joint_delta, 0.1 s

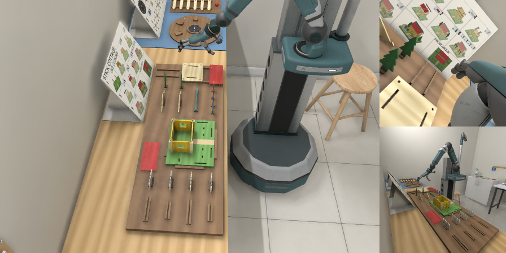R joints 95 26 121 -5 -3, 23 -529 144, -4 -4 -100, -4 -100 4, 96, tips 15 -36 107, 21 129 107, 4 130 108. Torso joints 629. Base. Camera 1445 -483 1258, -65 -3 -76, -6 100 1

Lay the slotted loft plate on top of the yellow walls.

R499500500500500500t500500499i500500500m500500500 B479500500
